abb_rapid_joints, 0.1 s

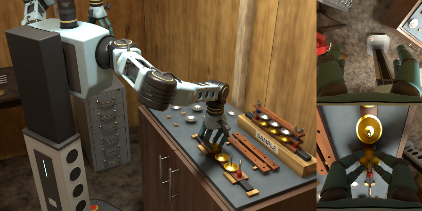R joints 89 125 -111 121 -101 71 27, 218 -518 66, 0 0 -100, -86 50 0, 19, tips 19 -17 131, 19 18 131, -19 18 130, -19 -17 130. L joints 113 54 -85 121 -66 103 -19, 362 172 332, 0 0 -100, 0 -100 0, 112, tips 19 66 131, 19 -66 131, -19 -66 131, -19 66 131. Torso joints 713. Base. Camera -776 -1010 831, 70 53 -48, 59 -81 -2
T_ROB_R: MoveAbsJ [89.1,125.1,-111.4,120.5,-101.3,70.7,27.4], vmax, fine, tool0;
T_ROB_R: g_MoveTo 19.4;
T_ROB_R: Set_thumb [19.0,-17.1,130.6];
T_ROB_R: Set_index [18.6,18.5,130.7];
T_ROB_R: Set_middle [-18.6,18.0,130.3];
T_ROB_R: Set_ring [-18.6,-17.2,130.1];
T_ROB_L: MoveAbsJ [112.6,54.0,-84.6,121.2,-65.8,102.9,-19.4], vmax, fine, tool0;
T_ROB_L: g_MoveTo 111.7;
T_ROB_L: Set_thumb [18.6,66.1,131.0];
T_ROB_L: Set_index [18.6,-66.1,131.0];
T_ROB_L: Set_middle [-18.6,-66.1,131.0];
T_ROB_L: Set_ring [-18.6,66.1,131.0];
Set_torso [712.8];
Set_base [0.0,0.0,0.0];

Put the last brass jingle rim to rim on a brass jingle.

T_ROB_R: MoveAbsJ [88.8,124.8,-112.6,120.2,-101.9,69.3,27.6], vmax, fine, tool0;
T_ROB_R: g_MoveTo 4.3;
T_ROB_R: Set_thumb [19.0,-11.1,128.6];
T_ROB_R: Set_index [18.6,7.5,126.7];
T_ROB_R: Set_middle [-18.6,8.0,127.3];
T_ROB_R: Set_ring [-18.6,-7.2,127.1];
Set_base [-0.2,0.1,0.0];
